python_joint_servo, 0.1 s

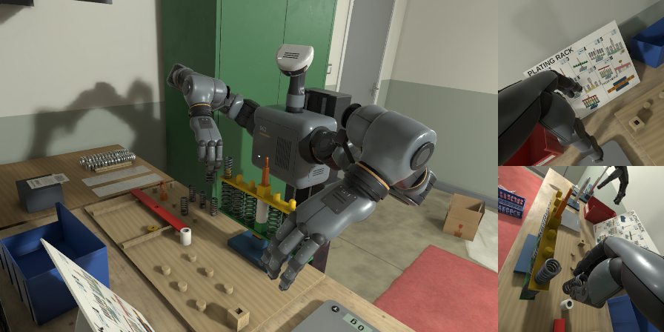R joints 108 57 -74 118 110 -53 14, 449 91 1139, 0 0 -100, 29 96 0, 18, tips 16 26 123, 25 60 125, 6 62 124, -13 42 57. L joints 36 88 -1 78 98 -85 6, 560 531 1174, 0 -26 -97, -100 1 0, 96, tips 17 13 122, 29 -106 123, 6 -107 125, -18 -107 121. Torso joints 617. Camera 898 807 1486, -59 -72 -38, -79 61 6
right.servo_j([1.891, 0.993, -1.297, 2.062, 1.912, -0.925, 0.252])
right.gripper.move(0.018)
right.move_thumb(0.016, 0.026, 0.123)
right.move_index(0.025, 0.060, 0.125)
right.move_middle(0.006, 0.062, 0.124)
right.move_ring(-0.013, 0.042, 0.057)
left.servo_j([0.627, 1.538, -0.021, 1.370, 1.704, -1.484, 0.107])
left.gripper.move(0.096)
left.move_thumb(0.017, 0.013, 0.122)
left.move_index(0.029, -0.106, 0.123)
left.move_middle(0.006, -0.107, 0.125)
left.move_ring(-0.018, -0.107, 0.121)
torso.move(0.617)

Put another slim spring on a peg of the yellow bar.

right.servo_j([2.000, 0.938, -1.296, 2.016, 1.907, -0.953, 0.417])
right.gripper.move(0.003)
right.move_thumb(0.018, 0.041, 0.120)
right.move_index(0.024, 0.052, 0.122)
right.move_middle(0.006, 0.056, 0.122)
left.servo_j([0.621, 1.540, -0.017, 1.373, 1.707, -1.482, 0.108])
